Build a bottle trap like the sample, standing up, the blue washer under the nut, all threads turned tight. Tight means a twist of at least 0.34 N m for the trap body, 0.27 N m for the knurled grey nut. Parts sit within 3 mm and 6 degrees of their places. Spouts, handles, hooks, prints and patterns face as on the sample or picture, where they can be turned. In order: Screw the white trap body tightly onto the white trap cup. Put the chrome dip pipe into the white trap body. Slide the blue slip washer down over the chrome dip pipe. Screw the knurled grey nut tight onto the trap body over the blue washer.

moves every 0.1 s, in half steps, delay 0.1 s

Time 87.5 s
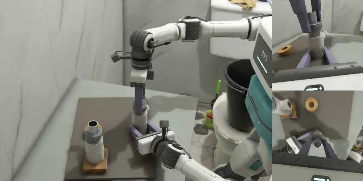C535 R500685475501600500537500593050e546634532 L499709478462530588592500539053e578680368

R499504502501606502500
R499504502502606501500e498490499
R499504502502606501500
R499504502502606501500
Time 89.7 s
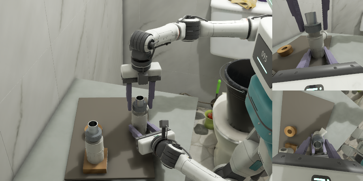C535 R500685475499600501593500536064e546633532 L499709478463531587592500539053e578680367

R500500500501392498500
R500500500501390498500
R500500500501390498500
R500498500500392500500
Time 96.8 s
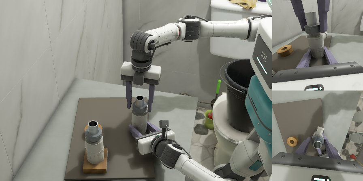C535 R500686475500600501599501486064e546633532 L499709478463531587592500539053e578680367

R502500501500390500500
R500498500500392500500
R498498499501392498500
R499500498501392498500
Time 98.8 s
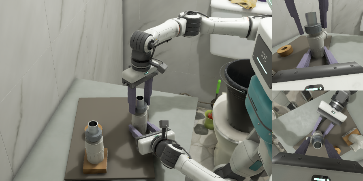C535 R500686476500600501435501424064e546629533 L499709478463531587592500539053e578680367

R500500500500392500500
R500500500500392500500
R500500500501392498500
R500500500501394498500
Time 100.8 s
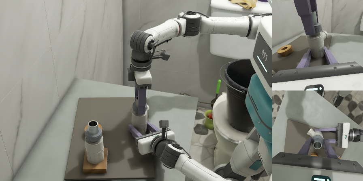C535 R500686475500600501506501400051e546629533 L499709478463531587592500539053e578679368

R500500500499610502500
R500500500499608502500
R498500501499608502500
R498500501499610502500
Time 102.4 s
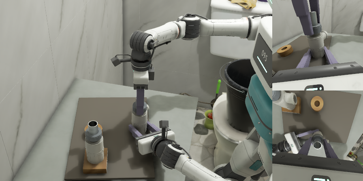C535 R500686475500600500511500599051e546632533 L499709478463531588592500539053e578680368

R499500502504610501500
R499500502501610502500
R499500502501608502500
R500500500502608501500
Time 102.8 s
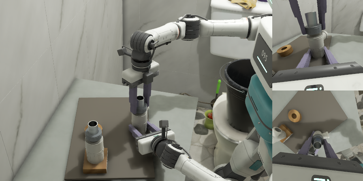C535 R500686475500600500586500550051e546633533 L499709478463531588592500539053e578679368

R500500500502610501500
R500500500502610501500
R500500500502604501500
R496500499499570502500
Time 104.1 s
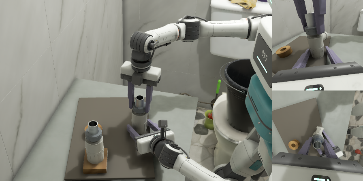C535 R500687476500600501593501462051e546634533 L499708478464531588593500538072e578679368

R500500500500494500500 L501502496
R500500500500472500500 L507498481
R500500500501448498500 L514494464
R501498498501436498500 L521492448496500499500
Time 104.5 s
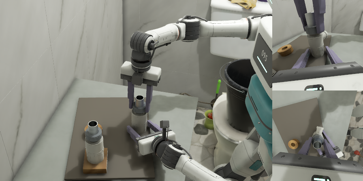C535 R500687476500600501597501476051e546634533 L500708475463531587592500539072e580678364

R502498499500440500500 L528492437493500496500
R502500499500464500500 L529488433489500495500
R500498500500488500519 L528482435485500494500
L524472442484500491500
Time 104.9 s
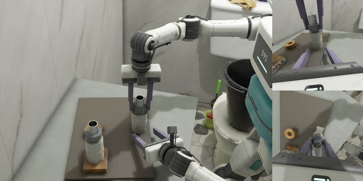C535 R500686476499600501599500511051e546633533 L506706462463538585592500540072e586669352

L521466452484502491500
L516468465483502493500
L511476476485500494500
R500502500 L506486487491500495500
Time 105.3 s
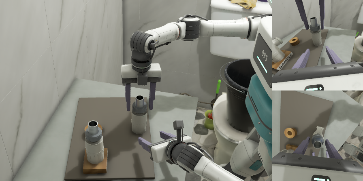C535 R500686475500600501599500511070e546633533 L510699452466550579592500540072e587659346

hold
hold
hold
R500466500
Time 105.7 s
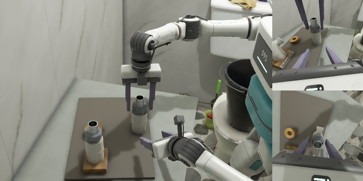C535 R500686475500600501599500511070e546633533 L511698451467553578592500539072e587658346

R500432500
R502414501e503438490
R507414506e510430503
R517432521492500508500e509456556
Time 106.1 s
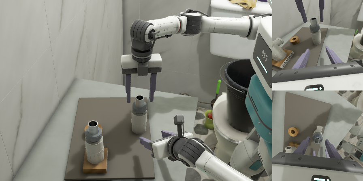C535 R500672476499600501599500511070e547621532 L510698451467553578592500539072e587659346

R529456537481500516500
R539474548476500520500
R542486551473500522500
R538490544471500521500
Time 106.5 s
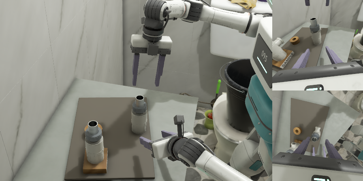C535 R507663484486598487598515510070e552622558 L510698451467553578592500539072e587658346

R528492533471500521500
R518496519479500517500
R509500507
hold
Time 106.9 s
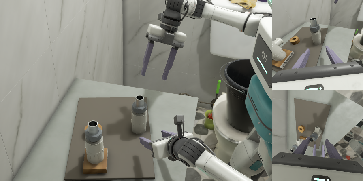C535 R512661490472591470595531506070e559628574 L511698451467553578592500539072e587658346

hold
hold
hold
hold
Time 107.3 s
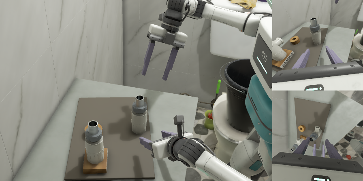C535 R512661490473592470595530506070e559628573 L510698451467553578592500539072e587658346

hold
hold
hold
hold
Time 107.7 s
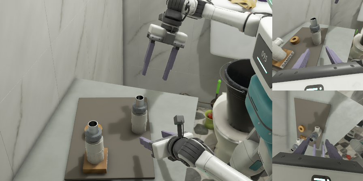C535 R512661490473592470595530506070e559628573 L510698451467553578592500539072e587658346

hold
hold
hold
hold
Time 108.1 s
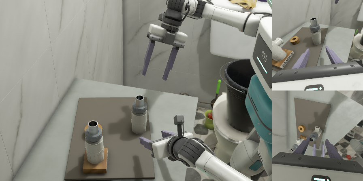C535 R512661490473592470595530506070e559628573 L510698451467553578592500539072e587658346

done
